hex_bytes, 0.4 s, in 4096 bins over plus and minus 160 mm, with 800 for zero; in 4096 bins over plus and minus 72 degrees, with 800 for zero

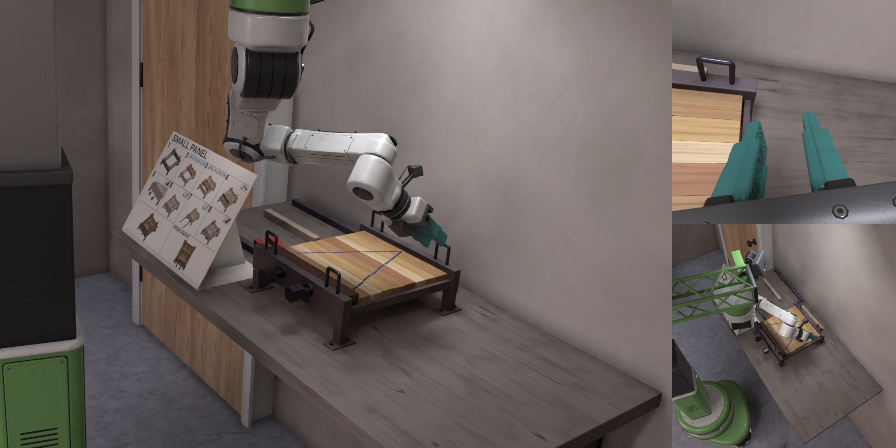R 265 631 1643, 70 64 32, 65 -38 -66, 33. Base. Camera 842, 3 35 94, 100 -8 0

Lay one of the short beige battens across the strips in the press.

B2C5BC8FB9206D058EA757FC7FF800
